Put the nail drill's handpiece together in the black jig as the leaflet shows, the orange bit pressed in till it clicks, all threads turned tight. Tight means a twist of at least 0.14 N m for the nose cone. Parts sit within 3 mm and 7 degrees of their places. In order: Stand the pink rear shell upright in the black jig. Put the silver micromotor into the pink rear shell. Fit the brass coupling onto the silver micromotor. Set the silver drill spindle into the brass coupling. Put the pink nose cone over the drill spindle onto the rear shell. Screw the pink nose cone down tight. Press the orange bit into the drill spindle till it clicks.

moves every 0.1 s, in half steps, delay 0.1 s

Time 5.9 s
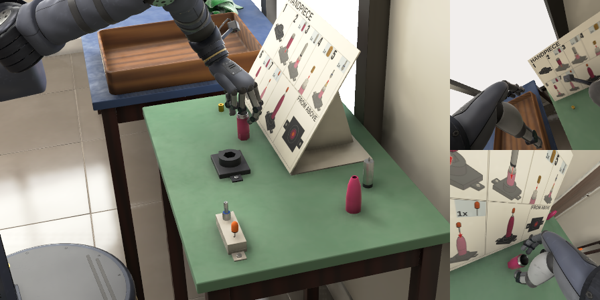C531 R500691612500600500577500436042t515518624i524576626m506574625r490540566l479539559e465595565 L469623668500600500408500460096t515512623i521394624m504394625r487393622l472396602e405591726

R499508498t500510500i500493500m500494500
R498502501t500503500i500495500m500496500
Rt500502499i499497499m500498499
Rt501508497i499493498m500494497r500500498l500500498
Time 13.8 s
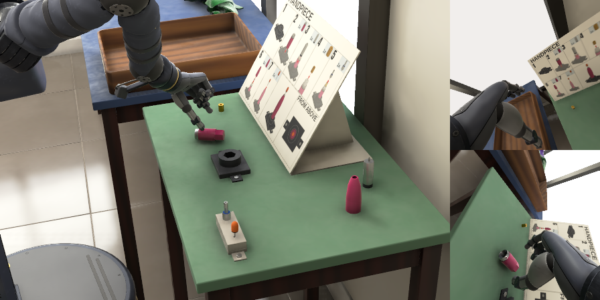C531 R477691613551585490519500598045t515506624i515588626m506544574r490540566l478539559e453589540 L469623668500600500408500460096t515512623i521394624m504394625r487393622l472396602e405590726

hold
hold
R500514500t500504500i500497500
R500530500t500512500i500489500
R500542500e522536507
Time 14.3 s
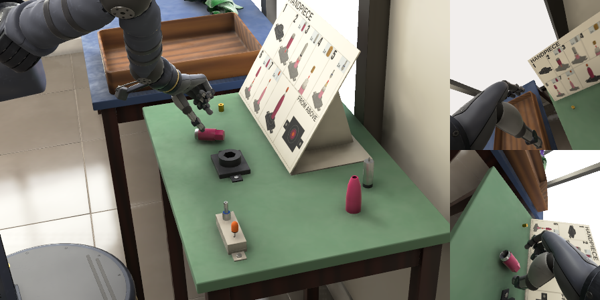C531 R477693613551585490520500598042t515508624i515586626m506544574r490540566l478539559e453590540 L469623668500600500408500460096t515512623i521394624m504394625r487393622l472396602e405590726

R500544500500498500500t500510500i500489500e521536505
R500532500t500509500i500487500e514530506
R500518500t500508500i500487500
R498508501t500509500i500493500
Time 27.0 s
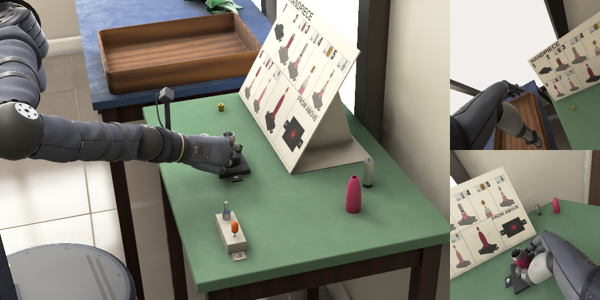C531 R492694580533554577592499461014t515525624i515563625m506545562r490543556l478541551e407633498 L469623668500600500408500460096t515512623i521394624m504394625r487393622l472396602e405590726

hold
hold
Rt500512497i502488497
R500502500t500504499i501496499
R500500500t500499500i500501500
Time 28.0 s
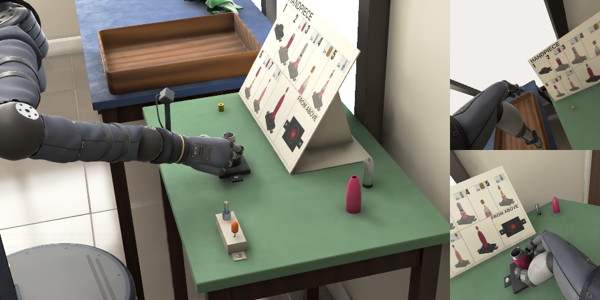C531 R492695579533554577592499461020t516522624i515567625m506545562r490543556l478541551e408633498 L469623668500600500408500460096t515512623i521394624m504394625r487393622l472396602e405590726

Rm500500507r500498507l501498506
Rm500500506r500500504l500499503
Rm500500505r500500503
Rm500499504r500500502l500500502
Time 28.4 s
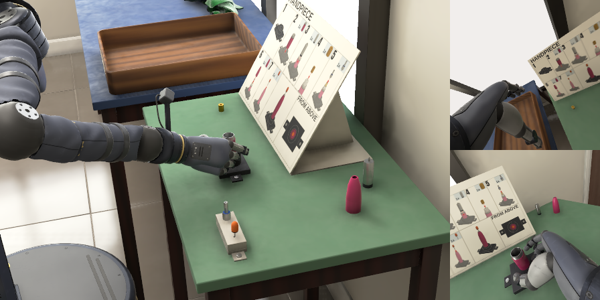C531 R492695579533554577592499461037t515511624i515582625m506544570r490541562l478540556e408633498 L469623668500600500408500460096t515512623i521394624m504394625r487393622l472396602e405590726

Rr500500502
Rm500500501r500500502
R500498500r500500502l501500501
R500496500r500499501l501500501
R498492501r500499501
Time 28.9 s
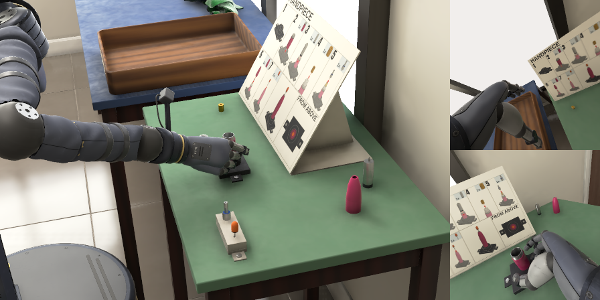C531 R492694579534554577592499461037t515511624i515582625m506543574r490541565l478540558e408633498 L469623668500600500408500460096t515512623i521394624m504394625r487393622l472396602e405590726

R498486501l500499501
R500476500
R498460501
R500450500497498499500
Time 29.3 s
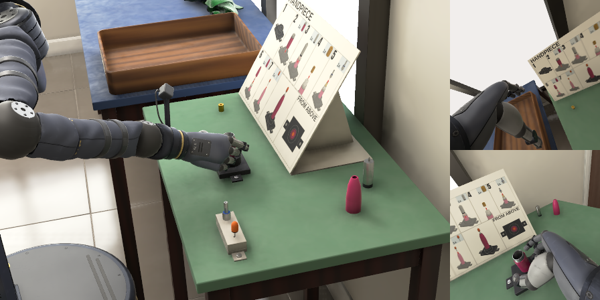C531 R492691579534554577592499461038t515511624i515582625m506544574r490540566l479539559e406632498 L469623668500600500408500460096t515512623i521394624m504394625r487393622l472396602e405590726

R505444497488496502500
R511442494476494506500
R518446491470490507500
R528448480468488508500
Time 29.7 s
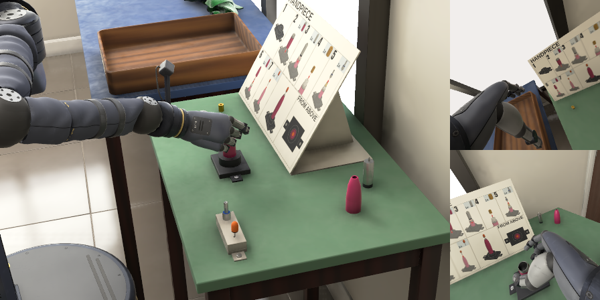C531 R493680578530562572593497463038t515511624i515582625m506544574r490540566l479539560e404625497 L469623668500600500408500460096t515512623i521394624m504394625r487393622l472396602e405590726

R538454473468488508500e513476502
R542460468467488506500
R546466467467488506500
R545474465468488508500
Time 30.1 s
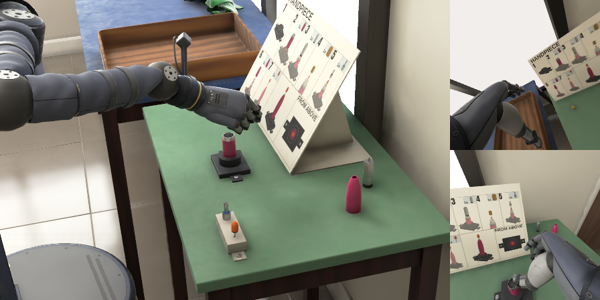C531 R500671572521580557596495473038t515511624i515582625m506544574r490540566l479539560e408619498 L469623668500600500408500460096t515512623i521394624m504394625r487393622l472396602e405590726

R546478464466490509500
R548482463465490507500
R548488463467488506500
R548492463467488506500
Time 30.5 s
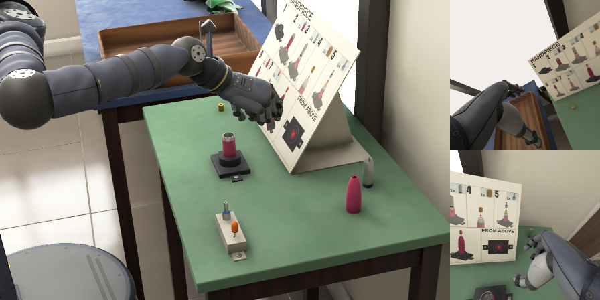C531 R510666563511592537598495482038t515511624i515582625m506544574r490540566l479539560e416621501 L469623668500600500408500460096t515512623i521394624m504394625r487393622l472396602e405590726

R542498468465488507500
R536502474465490507500
R525506482470492507500
R514508492473492505500
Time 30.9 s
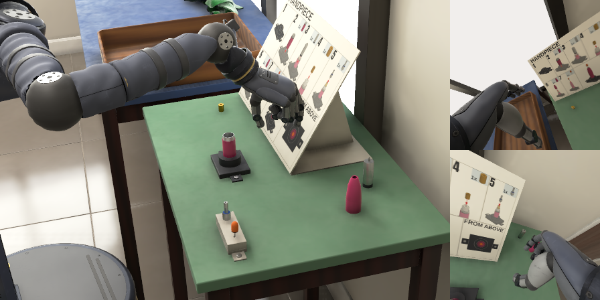C531 R519666555503599513600498492038t515511624i515582625m506544574r490540566l479539560e426624505 L469623668500600500408500460096t515512623i521394624m504394625r487393622l472396602e405590726

R506506499483494502500
hold
hold
hold
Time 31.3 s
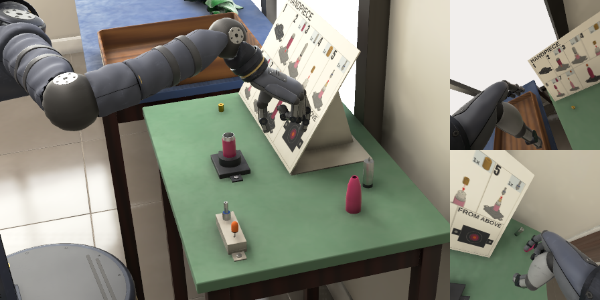C531 R521667554500600500600500496038t515511624i515582625m506544574r490540566l479539560e431626507 L469623668500600500408500460096t515512623i521394624m504394625r487393622l472396602e405590726

Rt500499501i500502501m500500502
R500500500t500493501i502509501m499502515
Rt500485500i505515500m498515536
Rt500481499i506516499m499547546
Rt500484498i506514498m501558533
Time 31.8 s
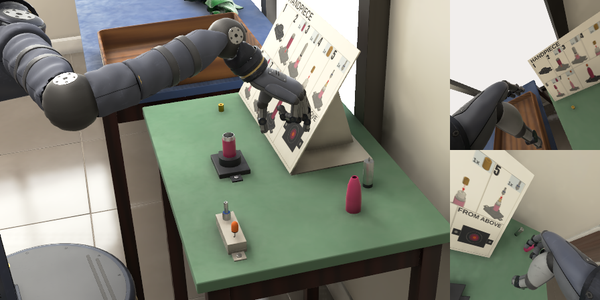C531 R521667554500600501600500496050t515504625i517591626m505546592r490540566l479539560e431626507 L469623668500600500408500460096t515512623i521394624m504394625r487393622l472396602e405590726

Rm502541514
Ri502504499m501522501
hold
hold
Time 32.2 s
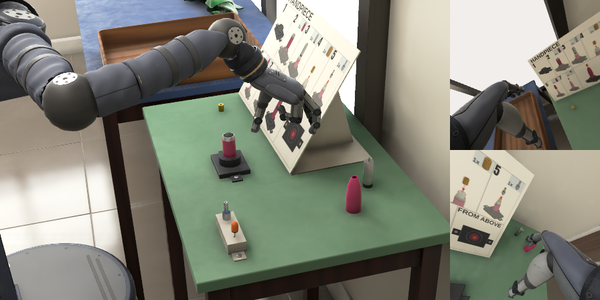C531 R521667554500600501600500496096t515488623i523606624m506601626r490540566l479539560e431626507 L469623668500600500408500460096t515512623i521394624m504394625r487393622l472396602e405590726

R512504493498498501500t500504501i500498501m500499500
R528508489t500515501i500490501m500489500
R555514493500496500500t500516501i500489501m500488500
R578516497500492500500t500513500i500488500m500488500
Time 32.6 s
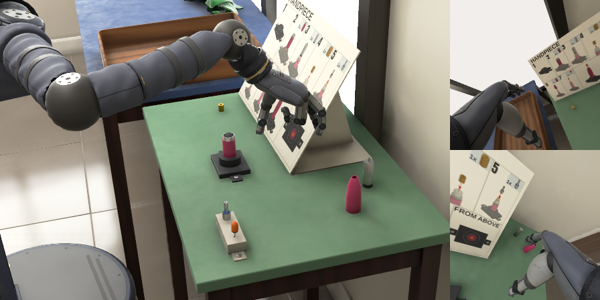C531 R524668553500600500600500497094t515493624i523602625m506602625r490540566l479539560e432627508 L469623668500600500408500460096t515512623i521394624m504394625r487393622l472396602e405590726

R592518503499492498500t500510500i500489500m500488500
R600520508499492498500i500489500m500489500
R603522511499492498500t500508500i500499500m500498500r500500499
R601524512499492498500t500502500i500499500m500498500r500500499
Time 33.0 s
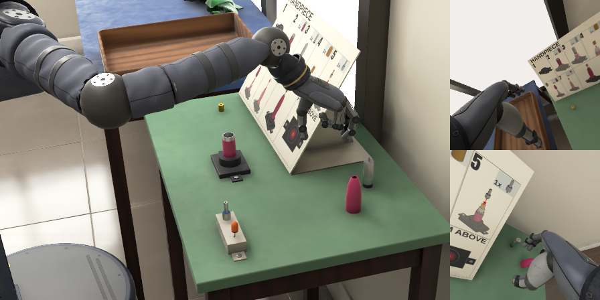C531 R543672553499600500600501503062t515509624i523586626m506586625r490540566l479539560e446632519 L469623668500600500408500460096t515512623i521394624m504394625r487393622l472396602e405590726

R585528511499492498500t500503500i500499500m500498500
R564528509499494498500t500508499i500494499m500494499r500500498l500501498
R537526505499494498500t499500500i501500500m500499500r500500501l500501500
R516522500t500497500i500499500r500500501l500500501
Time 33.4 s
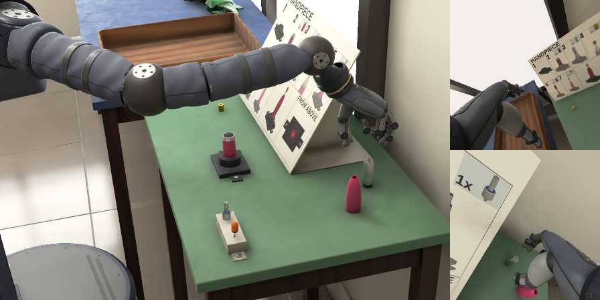C531 R561679555499600500600501508054t515514624i523583625m506582625r490540565l479539559e459635537 L470623668500600500408500460096t515512623i521394624m504394625r487393622l472396602e405590726

R504512498499498498500
Rt500497500i500499500
hold
R500500500
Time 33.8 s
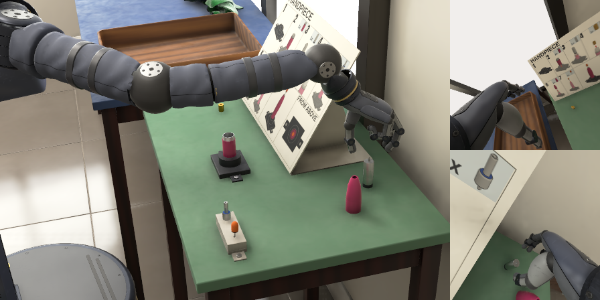C531 R563681555500600500599500511057t515512624i524583625m506583625r490540566l478539560e461636539 L469623668500600500408500460096t515512623i521394624m504394625r487393622l472396602e405590726

hold
hold
R500512500t500504500i500496500m500496500e499498498
R500526500t500512500i500488500m500488500
R500536500t500512500i500488500m500488500
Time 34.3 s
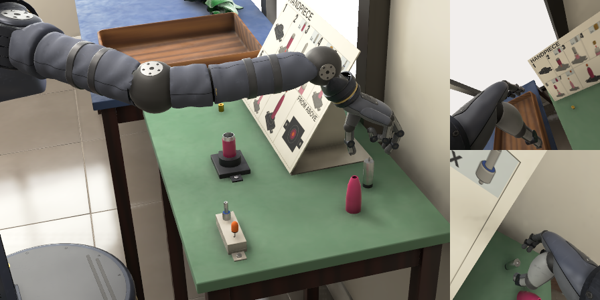C531 R563684555500600500599500511053t515513624i524581625m506581625r490540566l478539560e461636539 L469623668500600500408500460096t515512623i521394624m504394625r487393622l472396602e405591726

R501538502t500511500i500488500m500488500
R500528500t500510500i500488500m500488500
R500516500t500509500i500488500m500488500
Rt500510500i500494500m500494500
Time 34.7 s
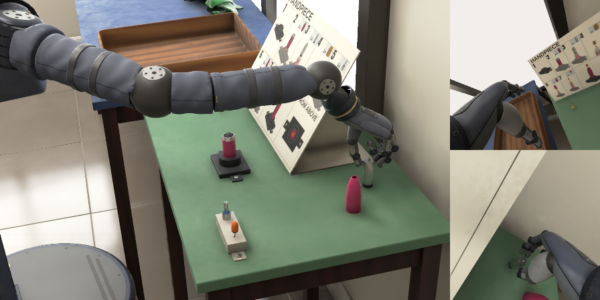C531 R563690555500600500599500511022t515527624i524564626m506564626r490540566l478539560e461639540 L469623668500600500408500460096t515512623i521394624m504394625r487393622l472396602e405591726

Rt500503500i500495500m500495500
Rt500503499i499497499m500498499l501500499
Rt501509497i499494498m500494497r500500498l501501498
Rt502516494i498492497m500492496r500500497l501500497
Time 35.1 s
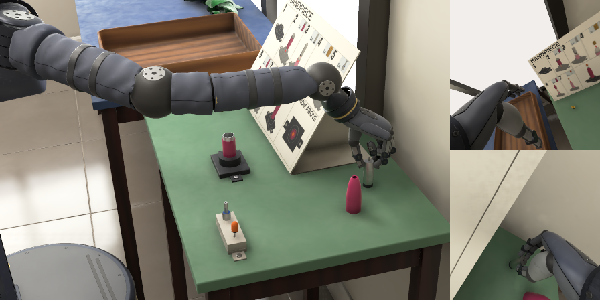C531 R563691555500600500599500511016t515530625i524560626m506560626r490540566l479539559e461639540 L469623668500600500408500460096t515512623i521394624m504394625r487393622l472396602e405591726

Rt502517494r500500497l501500497
R498498501t502517495i498490497m500491497r500500497
R498488501r500500497l500500497
R494474501r500500497
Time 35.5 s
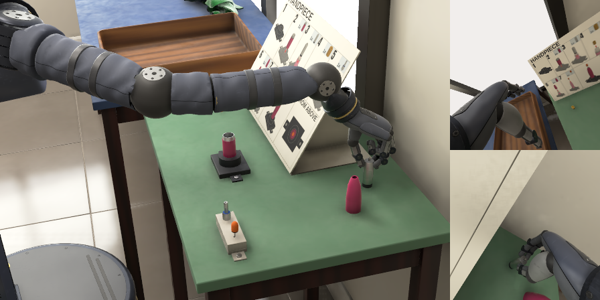C531 R563691555500600500599500511013t515531624i524559626m506559626r490540562l479539556e461639540 L469623668500600500408500460096t515512623i521394624m504394625r487393622l472396602e405591726

R477460503r500500497l500500498
R455450506t501518494r500501497l500501498
R434450508
R417454515
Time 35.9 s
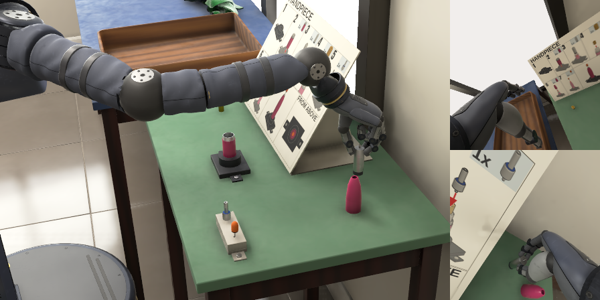C531 R557682556500600500599500511013t515531624i524559626m506559626r491540558l479540553e457637533 L470623668500600500408500460096t515512623i521394624m504394625r487393622l472396602e405591726

R409462517r499501498l500501498
R407468520
R406472523
R405474526m499491496r500502499l500501499
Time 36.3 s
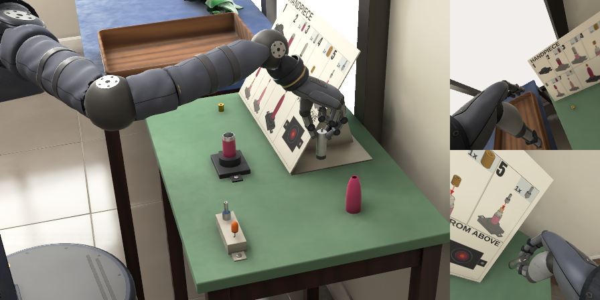C531 R537674560501600499599499511013t515531624i524559626m506559626r490541556l478541551e445633518 L469623668500600500408500460096t515512623i521394624m504394625r487393622l472396602e405591726

R406476528
R408478531
R409480533
R409482537
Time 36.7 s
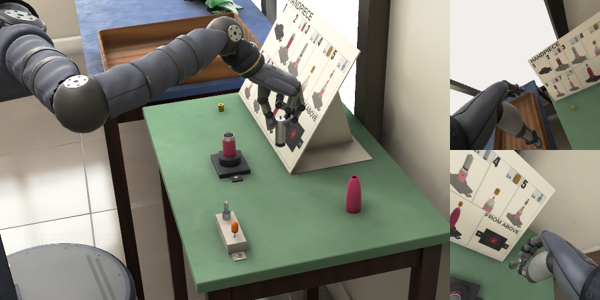C531 R517669566501600499599499510013t515531624i524559626m506559626r490543556l478542550e434628509 L469623668500600500408500460096t515512623i521394624m504394625r487393622l472396602e405591726

R410486544
R416488547
R430494547
R446500543
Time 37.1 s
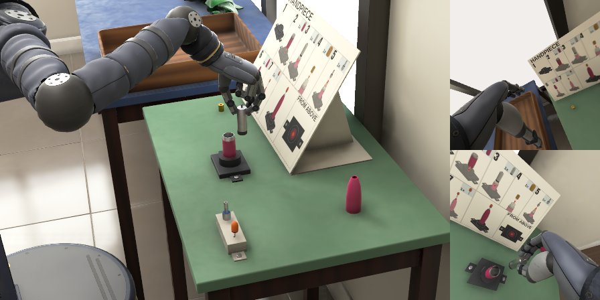C531 R498666575501600500599499511013t515531624i524559626m506559626r490543556l478542550e428625506 L469623668500600500408500460096t515512623i521394624m504394625r487393622l472396602e405591726

R469508530
R486510516
R495508507
hold
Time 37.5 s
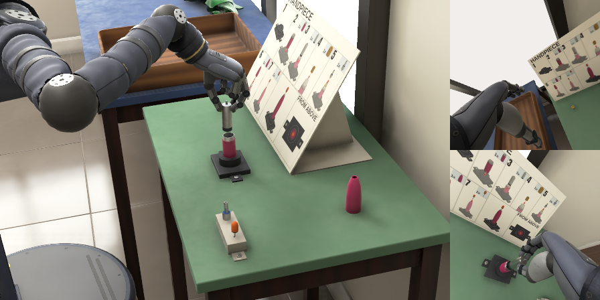C531 R492668581500600500599500511013t515531624i524559626m506559626r490543556l478542550e429626506 L469623668500600500408500460096t515512623i521394624m504394625r487393622l472396602e405591726

hold
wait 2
R500502500
R499506498501500497500
R499508498500500496500
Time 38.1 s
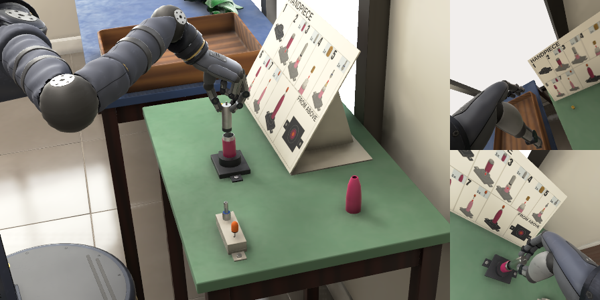C531 R492668581500600500599500511013t515531624i524559626m506559626r490543556l478542550e430626507 L469623668500600500408500460096t515512623i521394624m504394625r487393622l472396602e405591726

R499508498500500496500
R500508500500500496500
R500510500
R500510500
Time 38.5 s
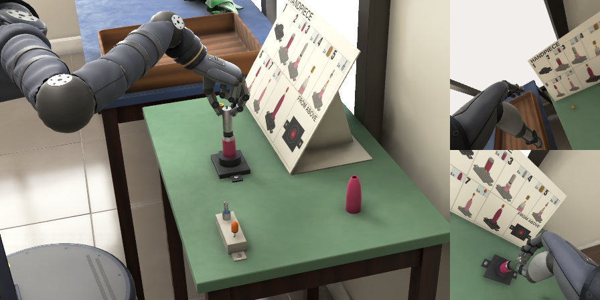C531 R492670581503600500599497511013t515531624i524559626m506559626r490543556l478542550e428626506 L469623668500600500408500460096t515512623i521394624m504394625r487393622l472396602e405591726

R500510500
R498510501
R498510501
R500510500
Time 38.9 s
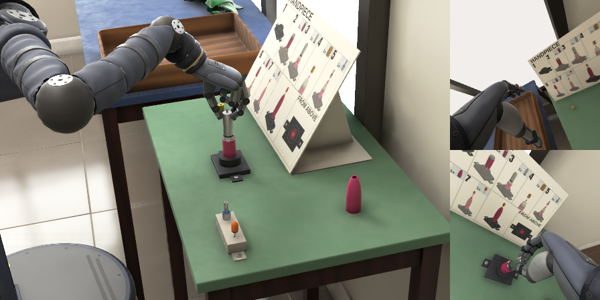C531 R492673581504600500599497511013t515531624i524559626m506559626r490543556l478542550e428626506 L469623668500600500408500460096t515512623i521394624m504394625r487393622l472396602e405591726

R500510500t502517495
R500510500
R500510500
R500510500
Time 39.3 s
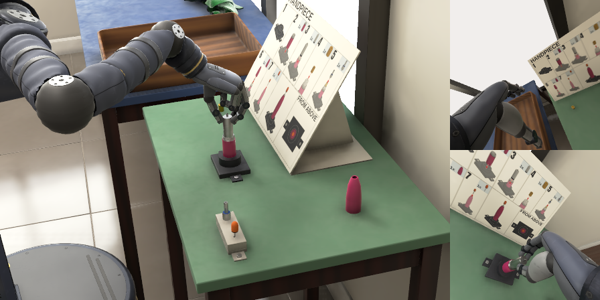C531 R492675581504600500599496511013t515531624i524559626m506559626r490543556l478542550e428626506 L469623668500600500408500460096t515512623i521394624m504394625r487393622l472396602e405591726

R498510501
R498510501
R500508500
R500508500
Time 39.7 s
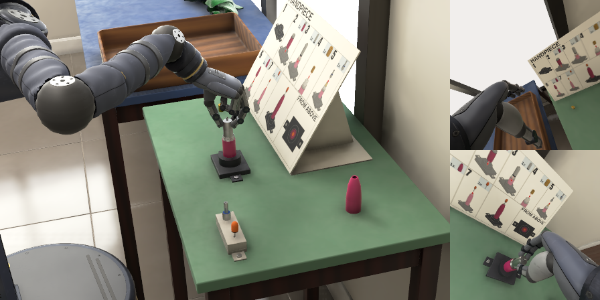C531 R492677581504600500599496511013t515531624i524559626m506559626r490543556l478542550e428627506 L469623668500600500408500460096t515512623i521394624m504394625r487393622l472396602e405591726

R500510500
R500510500
R500510500
R498510501
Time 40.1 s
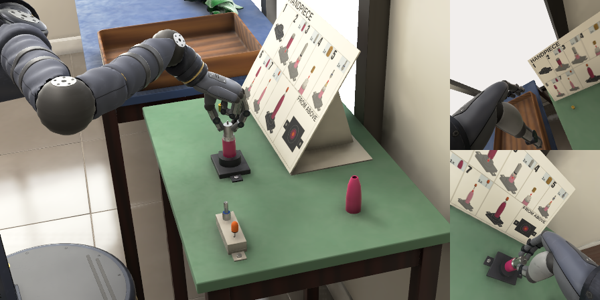C531 R492680581504600500599496511013t515531624i524559626m506559626r490543556l478542550e428627506 L469623668500600500408500460096t515512623i521394624m504394625r487393622l472396602e405591726

R498510501
R500510500
R500510500
R500508500
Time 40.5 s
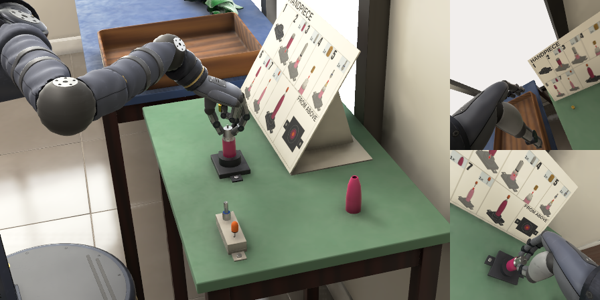C531 R492682581504600500599496511013t515531624i524559626m506559626r490543556l478542550e428627506 L469623668500600500408500460096t515512623i521394624m504394625r487393622l472396602e405591726

hold
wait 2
R500500500
hold
hold
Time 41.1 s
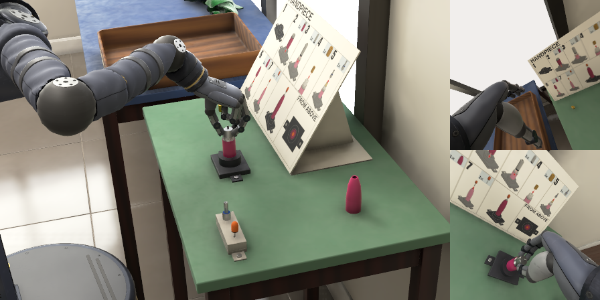C531 R492682581504600500599496511013t515531624i524559626m506559626r490543556l478542550e429627506 L469623668500600500408500460096t515512623i521394624m504394625r487393622l472396602e405591726

hold
R500500500
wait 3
Rt501512497i499493498m500494497
R498502501t500503499i500498499m500498499
R497504499t500499500i500501500m500501500
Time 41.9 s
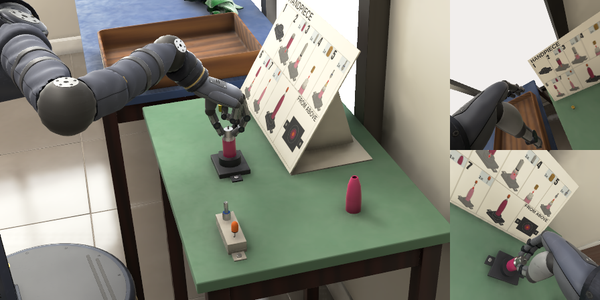C531 R492682581504600500599496511014t515531624i524559626m506559626r490543556l478542550e429627506 L469623668500600500408500460096t515512623i521394624m504394625r487393622l472396602e405591726

Rt500498500i500503500m500502500
Rt500497500i499504500m500504500
Rt500496500i499505500m500506500
Rt500489500i500513500m500516500r500499502l500499501
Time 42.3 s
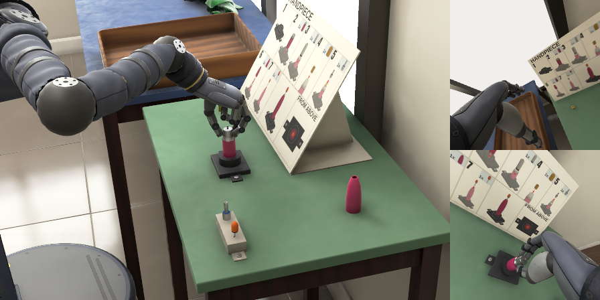C531 R492683581504600500599496511020t515528624i524563626m506562625r490543556l478542550e428627506 L469623668500600500408500460096t515512623i521394624m504394625r487393622l472396602e405591726

Rt500489500i500514500m500515500r500498506l501498505
Rt500492500m500510500r500498505l501497505
Rr500498504l501499506
Rm501500500r500498503
